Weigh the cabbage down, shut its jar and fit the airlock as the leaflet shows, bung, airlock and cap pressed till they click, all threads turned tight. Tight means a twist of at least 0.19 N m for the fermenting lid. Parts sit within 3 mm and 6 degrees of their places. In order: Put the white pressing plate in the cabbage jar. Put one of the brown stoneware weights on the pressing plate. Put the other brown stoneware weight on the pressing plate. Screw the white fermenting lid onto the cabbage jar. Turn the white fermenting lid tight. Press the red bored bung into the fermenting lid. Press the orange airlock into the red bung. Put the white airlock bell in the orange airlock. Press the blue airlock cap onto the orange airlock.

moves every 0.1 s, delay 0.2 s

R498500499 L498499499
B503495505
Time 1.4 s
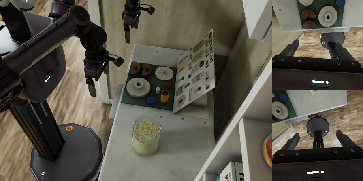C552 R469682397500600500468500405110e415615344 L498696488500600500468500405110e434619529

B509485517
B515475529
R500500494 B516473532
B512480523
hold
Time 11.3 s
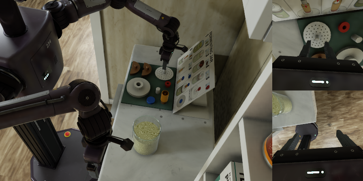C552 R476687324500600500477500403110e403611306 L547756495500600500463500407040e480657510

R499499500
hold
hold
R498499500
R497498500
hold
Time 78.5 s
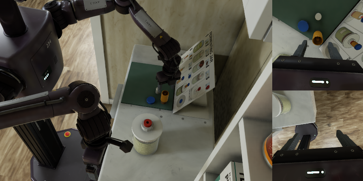C552 R476687323500600500477500403110e402610307 L543747443500600500594500535061e488647486

hold
hold
L499499500
L499499499
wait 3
L499503501
L499509502
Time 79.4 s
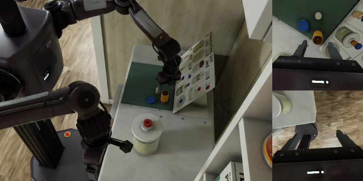C552 R476687323500600500477500403110e403610307 L543747443500600500594500535061e488647486

L499517502
L499523501
L499525501
L498525501
L498519501
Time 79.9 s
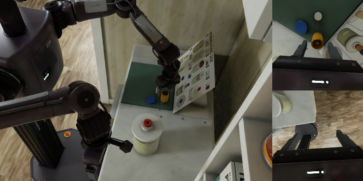C552 R476687323500600500477500403110e403610307 L543755443500600500594500535061e489651484

L499511501500500500460
L499504501500500500460
L498501500500500500460
hold
hold
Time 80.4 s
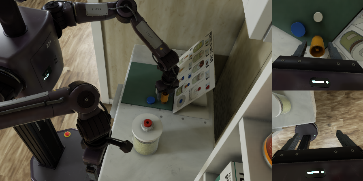C552 R476687323500600500477500403110e402610307 L543763443500600500594500535061e490657482

L499499501500500499460
L499499501500500499462
hold
hold
hold
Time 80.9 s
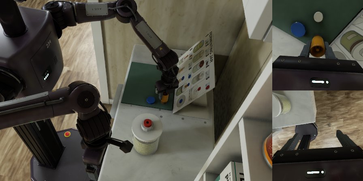C552 R476687323500600500477500403110e403610307 L543763443500600500594499535037e490657482

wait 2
L499495501
L499489501
L498480499
L497472497
L495462493
L493455488
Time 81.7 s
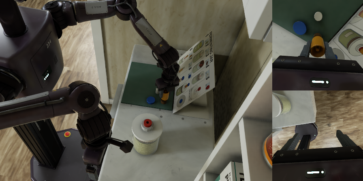C552 R476687323500600500477500403110e403610307 L543757443501600500594499535037e489654484

L489450478
L485449469500500501500
L482453461
L480458455e497476470
L479462452e494473464
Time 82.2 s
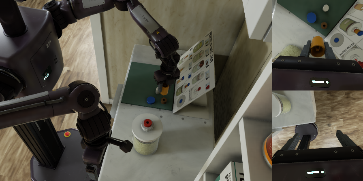C552 R476687323500600500477500403110e403610307 L538732431500600500594500535037e488641483

L478465450e491474461
L477469449e490480459
L477473449e487482456
L478481452e487489457
L480488457
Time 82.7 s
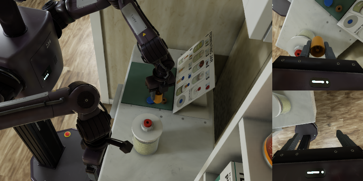C552 R476687323500600500477500403110e403610307 L526712403500600500594500535037e483628465

L484495464
L487500473
L491502483
L494502491
L497500497
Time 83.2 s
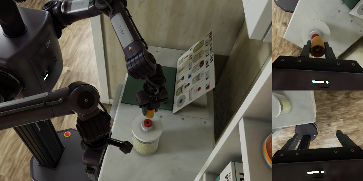C552 R476687323500600500477500403110e403610307 L517709382500600500594500535037e478625447

hold
L499499502
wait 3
L499500503
hold
hold
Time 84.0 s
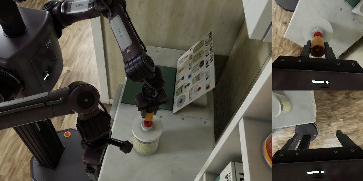C552 R476687323500600500477500403110e403610307 L517709380500600500594500535037e477626445

hold
L498505502
L498510502
L499513502
L499514502
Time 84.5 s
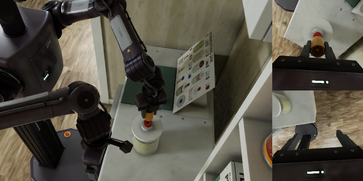C552 R476687323500600500477500403110e403610307 L517710381500600500594500535037e478626445

L499515501
L499514501
L498512502
L498510502
L499510502
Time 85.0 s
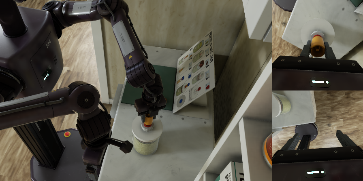C552 R476687323500600500477500403110e403610307 L517718381500600500594500535037e479631445

L499513502
hold
hold
L499509502
L499505502
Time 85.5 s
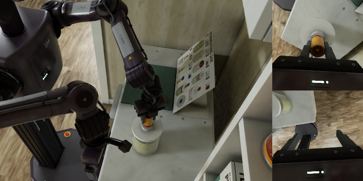C552 R475687323500600500477500403110e403610307 L517719381501600500594500535037e480632444

L499501502
L499498502
hold
hold
L498498502500500500517
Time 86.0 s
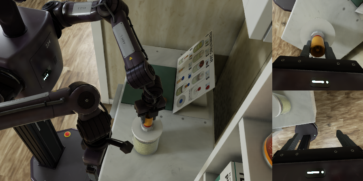C552 R476687323500600500477500403110e403610307 L517719380500600500594500535037e480631445

hold
hold
hold
L499499502
hold
